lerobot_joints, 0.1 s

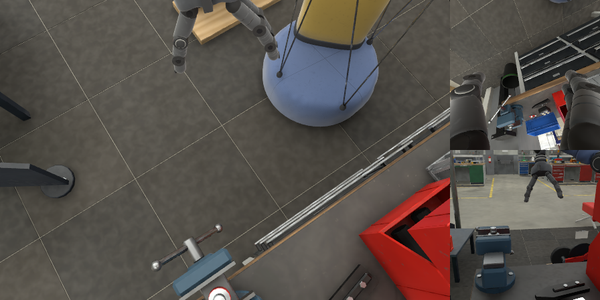R joints -18 113 27 133 -57 16 46, 588 -363 1030, 26 27 -93, -30 94 19, 152, tips 0 -92 177, 15 90 178, -15 90 178. Torso joints 592. Camera 933 -293 1586, -28 -5 -96, -20 98 0
{"j1.pos": -18.2, "j2.pos": 113.3, "j3.pos": 27.1, "j4.pos": 133.3, "j5.pos": -56.7, "j6.pos": 16.0, "j7.pos": 45.9, "grip.pos": 100, "thumb_x.pos": 0.0, "thumb_y.pos": -91.8, "thumb_z.pos": 176.7, "index_x.pos": 15.2, "index_y.pos": 90.2, "index_z.pos": 178.2, "middle_x.pos": -15.2, "middle_y.pos": 90.2, "middle_z.pos": 178.2, "t1.pos": 592.4}

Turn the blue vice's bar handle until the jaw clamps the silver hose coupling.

{"j1.pos": -10.9, "j2.pos": 107.5, "j3.pos": 18.7, "j4.pos": 133.3, "j5.pos": -53.8, "j6.pos": 14.9, "j7.pos": 37.3, "grip.pos": 100, "thumb_x.pos": 0.0, "thumb_y.pos": -91.7, "thumb_z.pos": 176.7, "index_x.pos": 15.2, "index_y.pos": 90.1, "index_z.pos": 178.2, "middle_x.pos": -15.2, "middle_y.pos": 90.1, "middle_z.pos": 178.2, "t1.pos": 593.0}
